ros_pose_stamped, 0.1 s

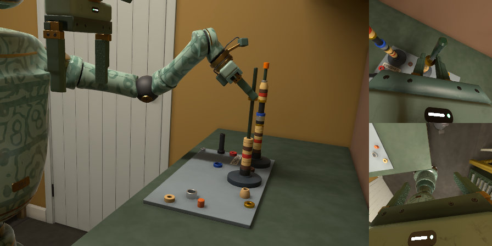R 462 -192 360, 0 0 -100, 0 -100 0, 110. L 690 346 286, 72 12 -68, 17 -99 0, 25. Base. Camera 764 -660 428, -26 94 -24, 96 28 6
right_pose: {position: {x: 0.4618, y: -0.1915, z: 0.3597}, orientation: {x: -1.000, y: 0.000, z: 0.001, w: 0.000}}
right_gripper: {position: 0.1100}
left_pose: {position: {x: 0.6901, y: 0.3457, z: 0.2858}, orientation: {x: -0.913, y: -0.078, z: -0.398, w: 0.033}}
left_gripper: {position: 0.0254}
base: {forward: 0.0000, left: 0.0000, turn_left: 0.000}

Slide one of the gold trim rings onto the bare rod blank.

right_pose: {position: {x: 0.4618, y: -0.1916, z: 0.3598}, orientation: {x: -1.000, y: 0.000, z: 0.000, w: 0.000}}
left_pose: {position: {x: 0.6894, y: 0.3452, z: 0.2331}, orientation: {x: -0.914, y: -0.078, z: -0.398, w: 0.032}}
left_gripper: {position: 0.0154}
base: {forward: -0.0001, left: -0.0001, turn_left: 0.000}
